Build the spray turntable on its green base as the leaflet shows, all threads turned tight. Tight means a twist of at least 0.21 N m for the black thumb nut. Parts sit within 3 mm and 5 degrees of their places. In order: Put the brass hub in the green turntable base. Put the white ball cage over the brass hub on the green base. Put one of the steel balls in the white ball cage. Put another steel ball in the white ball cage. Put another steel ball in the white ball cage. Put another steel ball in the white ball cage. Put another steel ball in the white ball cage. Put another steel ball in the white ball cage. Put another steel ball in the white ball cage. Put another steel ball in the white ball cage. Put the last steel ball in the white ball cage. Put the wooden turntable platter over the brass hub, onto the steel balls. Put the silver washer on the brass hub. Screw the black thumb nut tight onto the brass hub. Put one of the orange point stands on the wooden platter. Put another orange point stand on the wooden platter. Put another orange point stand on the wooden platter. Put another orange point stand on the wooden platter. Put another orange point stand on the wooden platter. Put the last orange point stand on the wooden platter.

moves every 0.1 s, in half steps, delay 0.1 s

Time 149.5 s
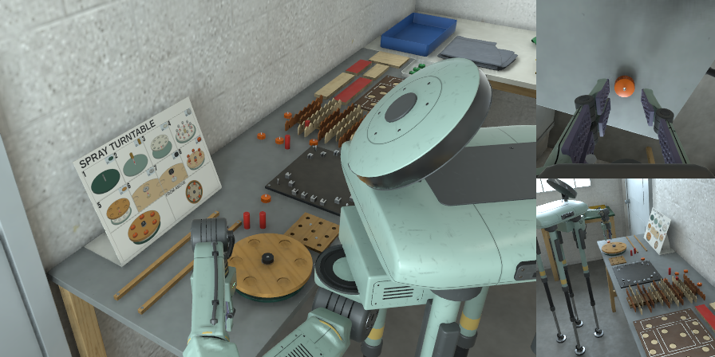C534 R471735460500600500598500479040e486690372

R500522502
hold
hold
R500500500
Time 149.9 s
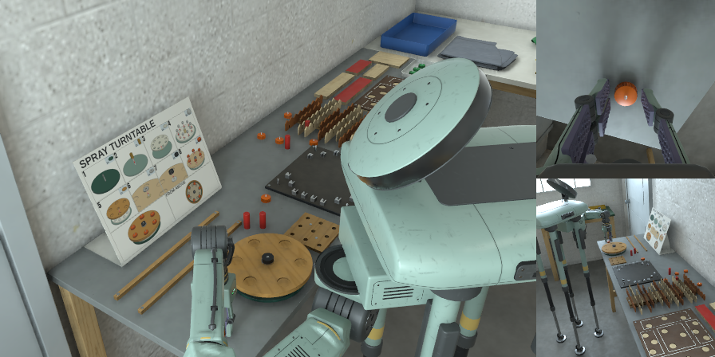C534 R470739460500600500598500479040e486691372

R500500500500500500460
hold
hold
hold
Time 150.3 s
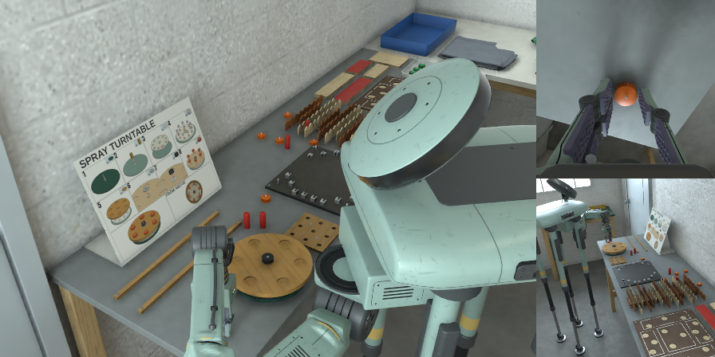C534 R470739460500600500598500479029e486691372

hold
hold
hold
hold
R500474500
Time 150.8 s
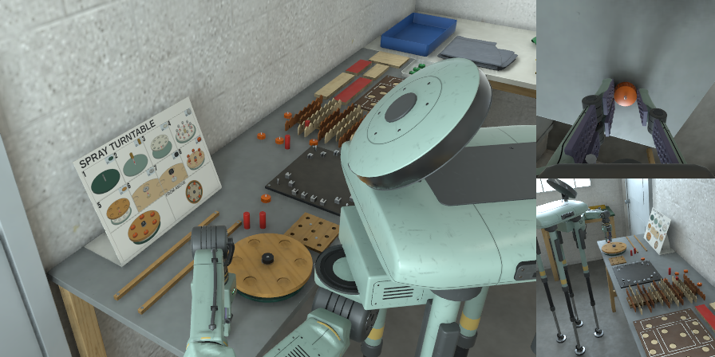C534 R470739460500600500598500479028e486691372

R502446502500498500500
R508424515498492500500e491446519
R518420535498484500500e483428534
R529444556500474500500e478426545
